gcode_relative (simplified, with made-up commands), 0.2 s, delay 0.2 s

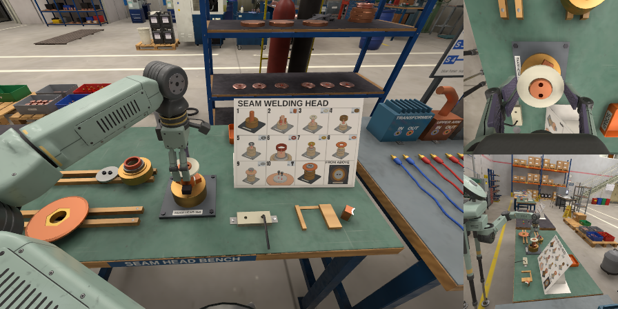R 671 107 143, 0 0 -100, 100 -2 0, 82. Base. Head -4 40. Camera 241 -5 538, 76 -5 -64, -6 -100 0

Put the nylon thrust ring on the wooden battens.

G91 G1 X-12.8 Y35.4 Z0.6 A0.0 B0.0 C0.0 S72.9
